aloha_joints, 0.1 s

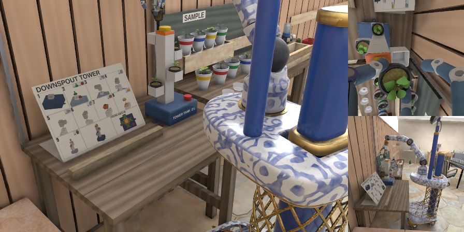R joints -9 33 -1 57 2 74 18, 662 92 499, 29 6 -96, 94 -19 27, 59, tips 0 -39 147, 30 18 146, -32 19 147. Torso joints 575. Base. Camera -640 733 710, 78 -44 -45, -49 -87 0
[-0.151, 0.568, -0.013, 0.990, 0.026, 1.284, 0.316, 0.41, 0.000, -0.039, 0.147, 0.030, 0.018, 0.146, -0.032, 0.019, 0.147, 0.575, 0.000, 0.000, 0.000]

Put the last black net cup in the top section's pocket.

[-0.137, 0.641, -0.057, 0.919, 0.106, 1.232, 0.590, 0.31, 0.000, -0.037, 0.146, 0.030, 0.018, 0.146, -0.030, 0.016, 0.146, 0.575, 0.000, 0.000, 0.000]
